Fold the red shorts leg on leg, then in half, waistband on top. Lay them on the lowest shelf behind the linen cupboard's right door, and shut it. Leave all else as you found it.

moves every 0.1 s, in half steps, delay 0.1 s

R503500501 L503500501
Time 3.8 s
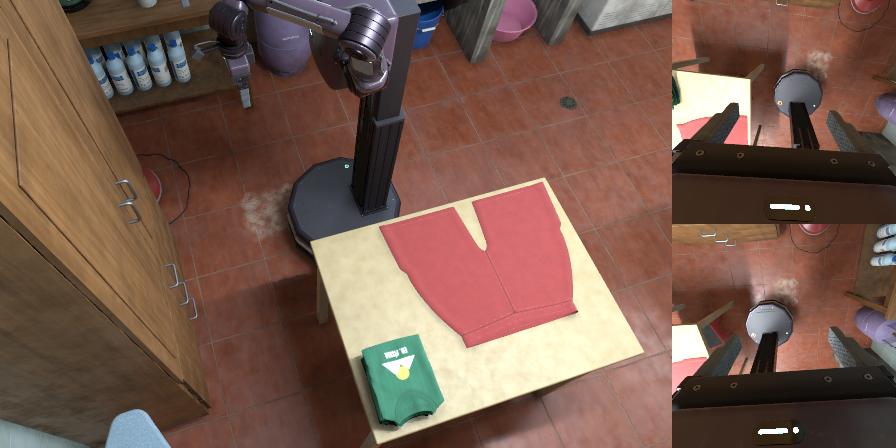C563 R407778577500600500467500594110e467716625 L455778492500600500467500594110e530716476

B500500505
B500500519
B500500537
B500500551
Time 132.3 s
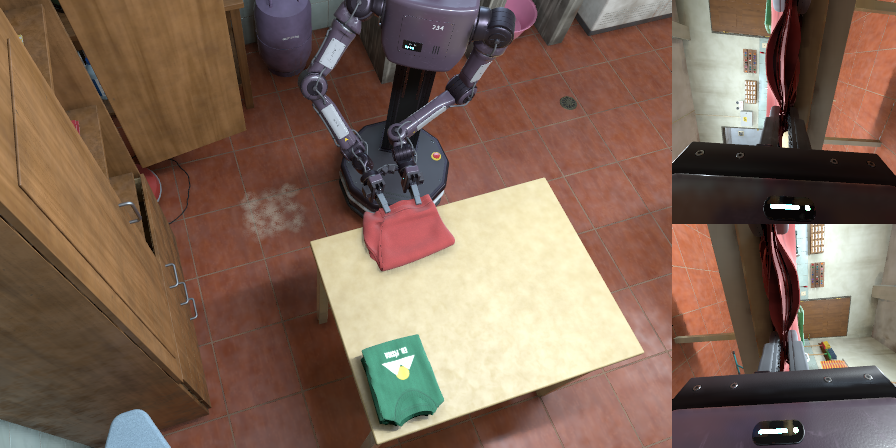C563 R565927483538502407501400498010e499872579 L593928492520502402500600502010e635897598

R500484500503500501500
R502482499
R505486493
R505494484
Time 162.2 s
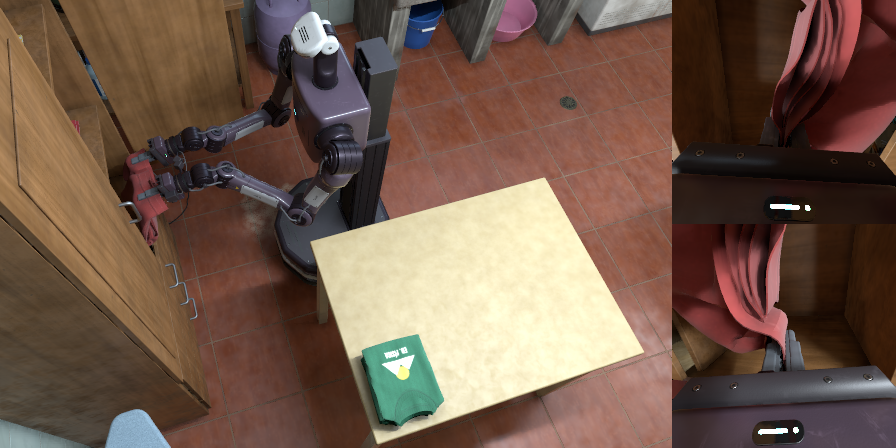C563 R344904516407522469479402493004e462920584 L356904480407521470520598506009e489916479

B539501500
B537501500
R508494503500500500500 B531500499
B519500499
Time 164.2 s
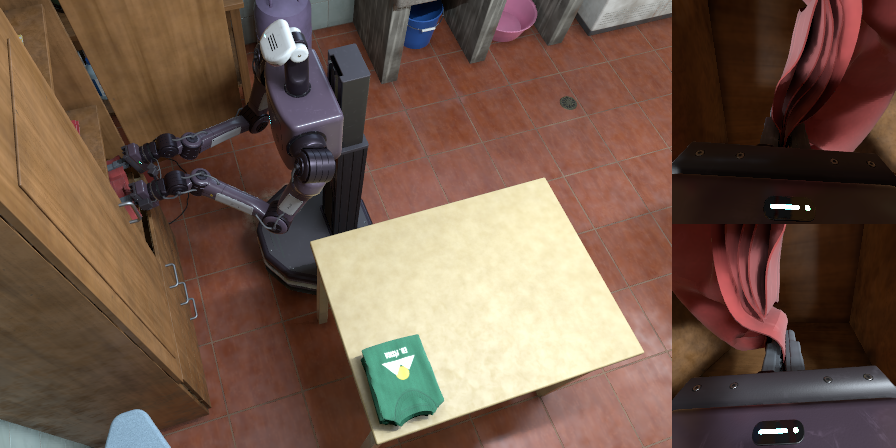C563 R327905509408523470478403493004e445920578 L339905474407521470520598506009e473916473

hold
hold
hold
hold
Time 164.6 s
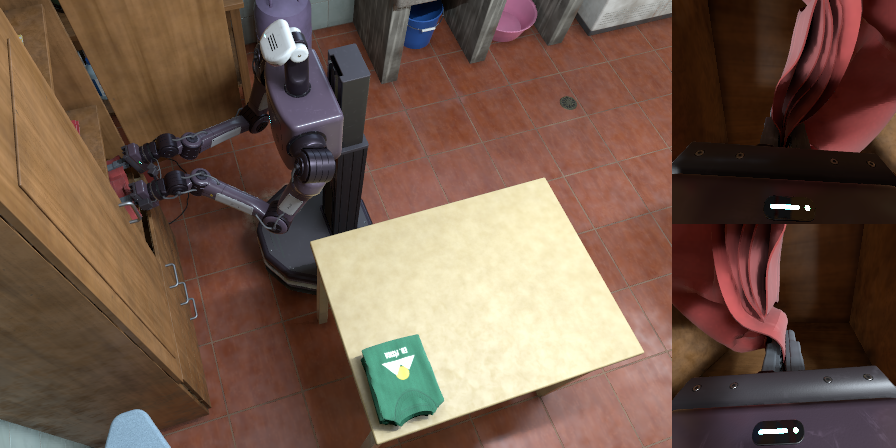C563 R327905509408523470478403493004e445920578 L339905474407521470520598506009e473916473

hold
hold
hold
hold
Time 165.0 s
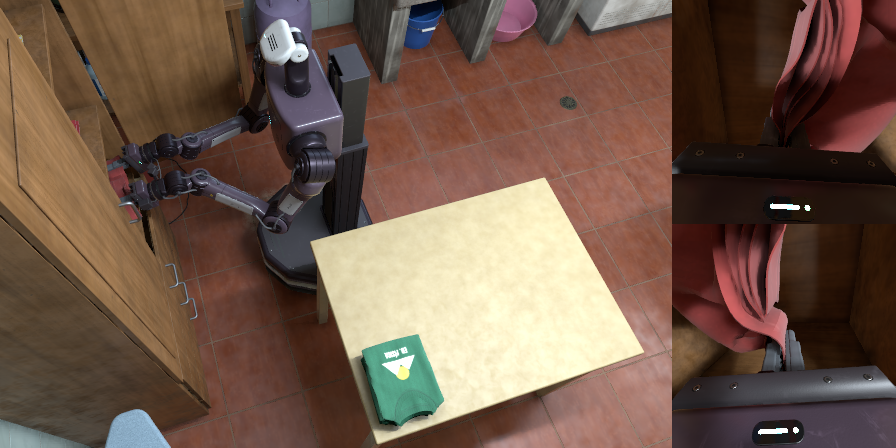C563 R327905509408523470478403493004e445920578 L339905474407521470520598506009e473916473

hold
hold
hold
hold
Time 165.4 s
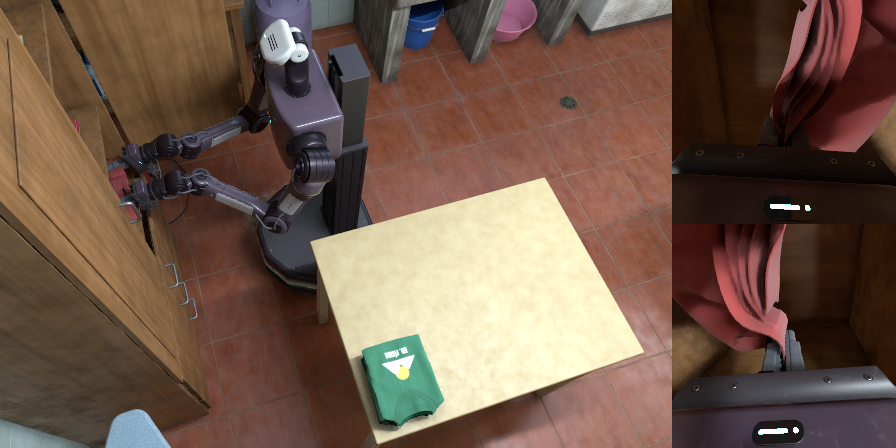C563 R327905509408523470478403493004e445920578 L339905474407521470520598506009e473916473

R492498497 L492498497
R481498494 L481498494
R476498492 L476498492
R473498491 L473498491
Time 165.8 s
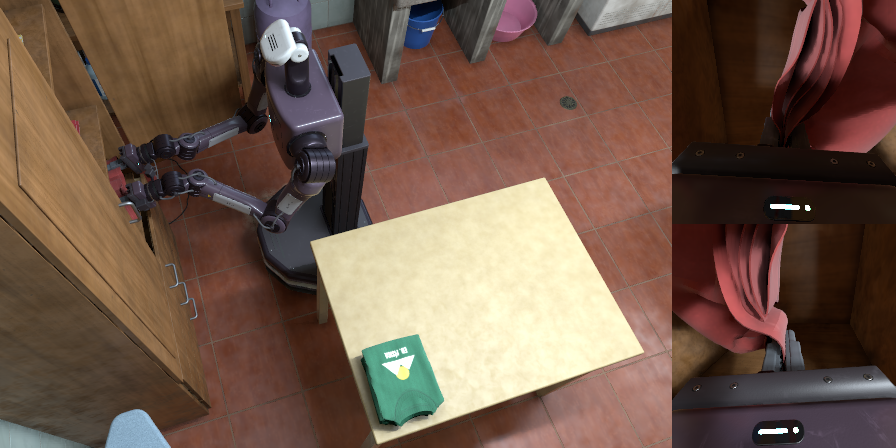C563 R323905508408523470478403493004e442918577 L335905472407521470520598506009e470915473

R472498490 L471498492
R470498491 L471498492
R469500489 L470498491
R469500489 L468500490
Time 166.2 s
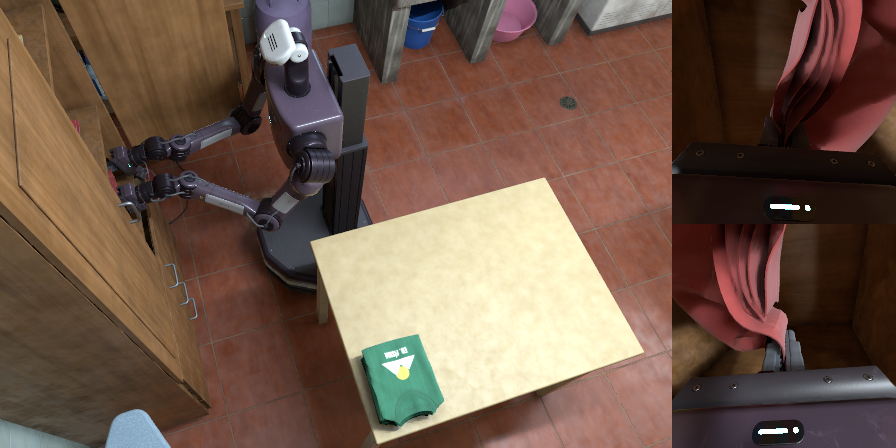C563 R317905506407523470478403493004e438917574 L329905471407521470520598506009e466913473

R468498490 L467502488
R465500489 L467500488
R467502488 L465500489
R467502488 L465502489
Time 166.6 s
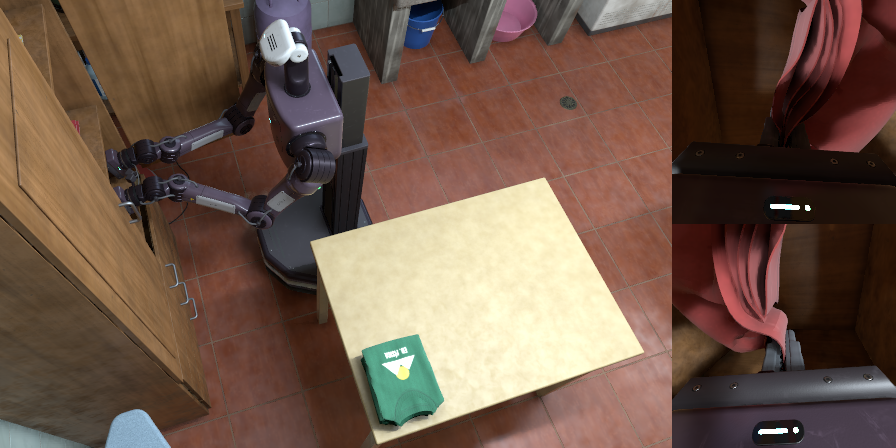C563 R309906504408523470478403493004e433913571 L320906468407521470520598506009e460909474

R465502489 L467502488
R467504488 L467502488
R468504490 L468504490
R469504489 L470504491
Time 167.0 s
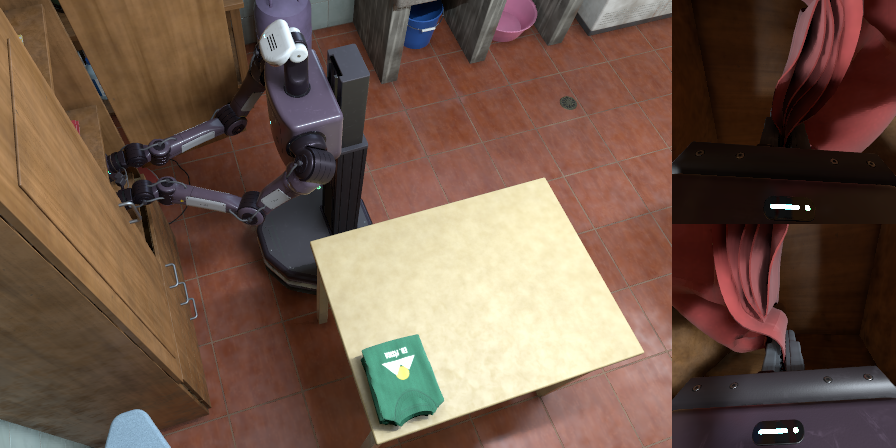C563 R300907501408523470478403493004e427909567 L312907465407521470520598506009e453904474

R472506490 L472506490
R473508491 L474506489
R476510492 L475510491
R478510491 L477510494
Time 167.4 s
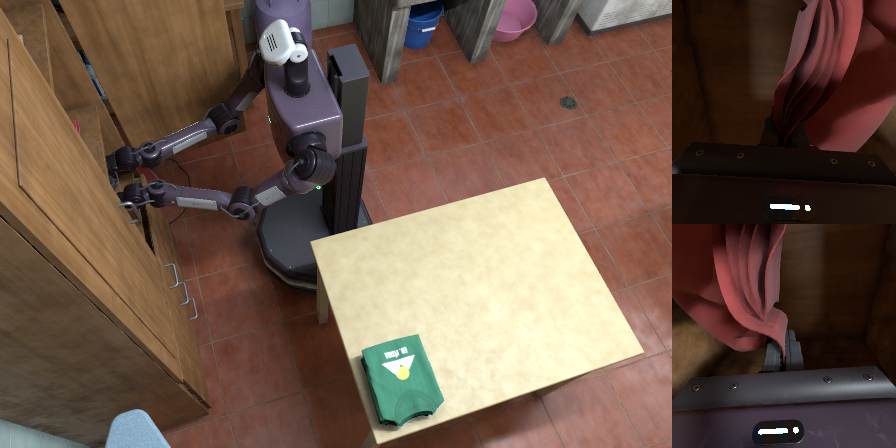C563 R293909499407523470478403493004e421904564 L305909463407521470520598506009e447897475

R478510493 L481510494
R484510495 L485508492
R492504497 L494504497
R500498500 L502498499
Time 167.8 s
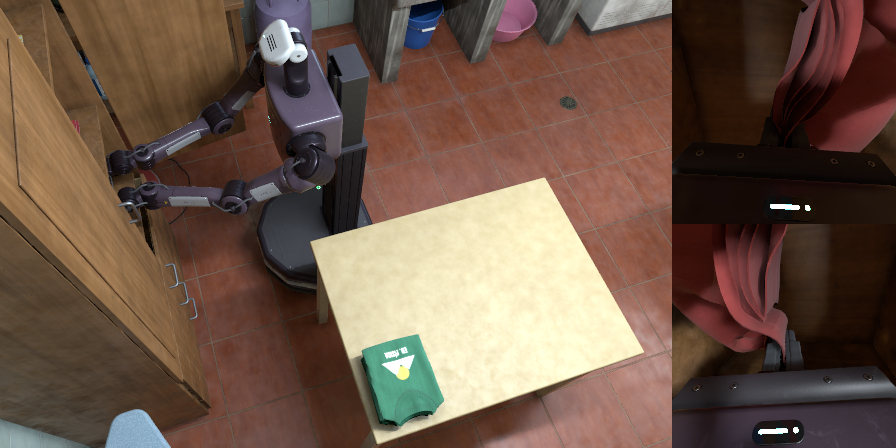C563 R288912497408523470478403493004e417899561 L300912461407521470520598506009e441890476

hold
hold
hold
hold
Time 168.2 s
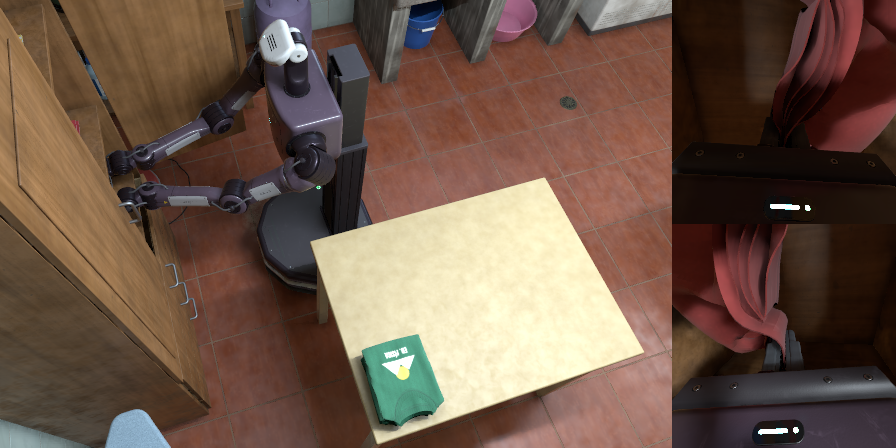C563 R288912497408523470478403493004e417898561 L300912462407521470520598506009e441889477

R504496503 L507496501
L509494500
R505496502
hold
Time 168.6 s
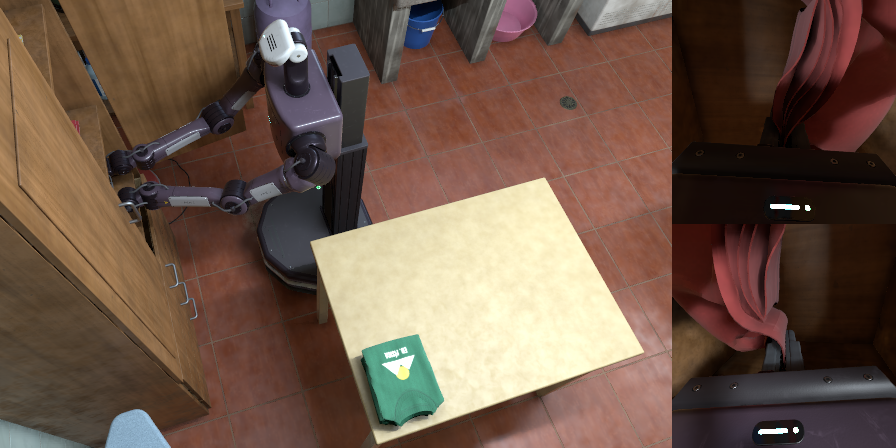C563 R288912497408523470478403493004e417899561 L300912461407521470520598506009e441890476

hold
hold
hold
hold
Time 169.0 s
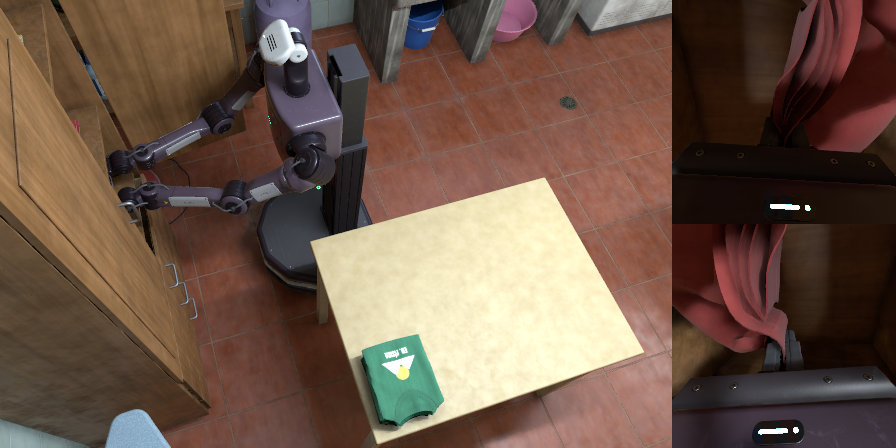C563 R289912497408523470478403493004e417899561 L300912461407521470520598506009e441890476

hold
hold
hold
hold
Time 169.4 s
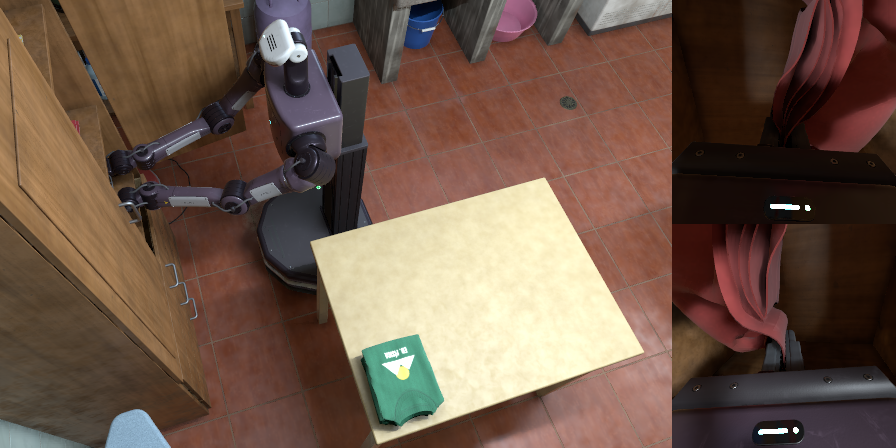C563 R289912497408523470478403493004e417899561 L300912461407521470520598506009e441890476

hold
hold
hold
hold
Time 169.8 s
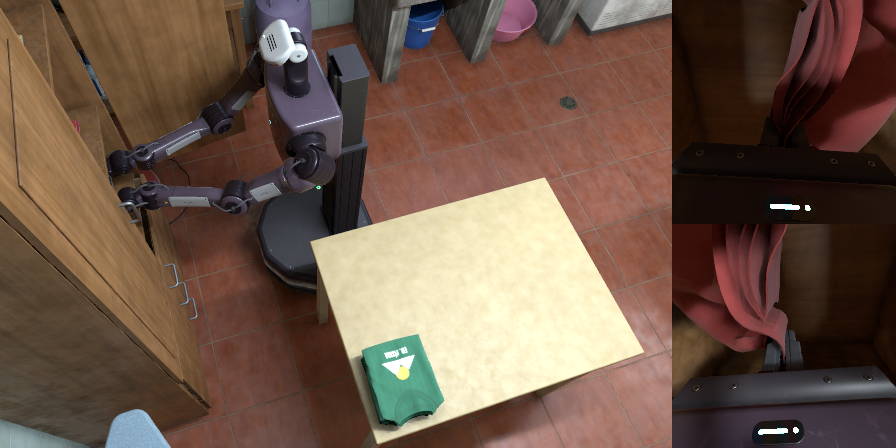C563 R289912497408523470478403493004e417899561 L300912461407521470520598506009e441890476

hold
R496504500 L496504497
R489510497498500501500 L490510494
R489512497 L488512495
